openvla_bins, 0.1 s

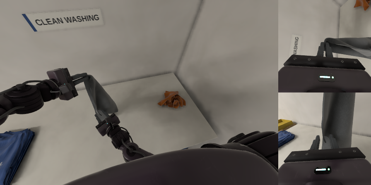R -224 124 607, -67 -43 60, 73 -54 43, 33. L -245 -72 470, 36 -43 82, 12 90 42, 5. Base. Head -15 52. Camera 1642, 0 -61 -79

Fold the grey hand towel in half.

128 129 127 128 128 128 51 128 128 128 128 128 128 17 128 128 128 128 128
